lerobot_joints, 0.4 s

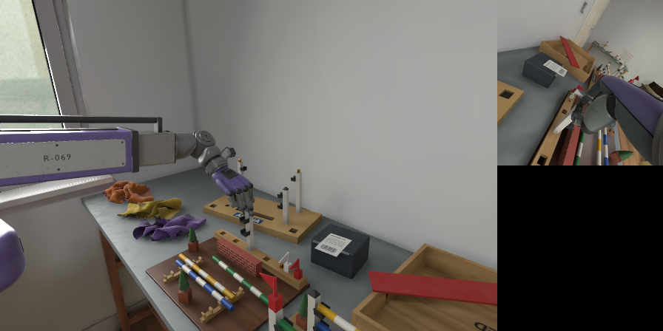R joints 10 82 80 -48 -80 102, 604 -246 149, 8 -19 -98, -21 -96 17, 0, tips 15 37 121, 16 61 122, 6 33 80, -8 29 72, -16 30 63. Torso joints 706. Base. Camera 26 -688 512, 76 57 -30, 59 -81 -4
{"j1.pos": 10.1, "j2.pos": 81.6, "j3.pos": 80.3, "j4.pos": -48.0, "j5.pos": -80.4, "j6.pos": 101.9, "grip.pos": 0, "thumb_x.pos": 15.3, "thumb_y.pos": 36.6, "thumb_z.pos": 121.5, "index_x.pos": 16.1, "index_y.pos": 61.4, "index_z.pos": 122.1, "middle_x.pos": 6.3, "middle_y.pos": 32.7, "middle_z.pos": 79.8, "ring_x.pos": -8.0, "ring_y.pos": 29.4, "ring_z.pos": 72.0, "little_x.pos": -16.3, "little_y.pos": 30.5, "little_z.pos": 62.7, "t1.pos": 706.1, "forward.pos": 0.0, "left.pos": 0.0, "turn_left.pos": 0.0}

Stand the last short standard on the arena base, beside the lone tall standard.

{"j1.pos": 10.1, "j2.pos": 85.3, "j3.pos": 75.9, "j4.pos": -47.7, "j5.pos": -82.9, "j6.pos": 99.2, "grip.pos": 0, "thumb_x.pos": 17.1, "thumb_y.pos": 52.9, "thumb_z.pos": 115.0, "index_x.pos": 18.2, "index_y.pos": 47.9, "index_z.pos": 118.6, "middle_x.pos": 7.0, "middle_y.pos": 31.3, "middle_z.pos": 73.4, "ring_x.pos": -8.0, "ring_y.pos": 27.8, "ring_z.pos": 65.8, "little_x.pos": -16.4, "little_y.pos": 30.3, "little_z.pos": 58.5, "t1.pos": 706.1, "forward.pos": 0.0, "left.pos": 0.1, "turn_left.pos": 0.0}
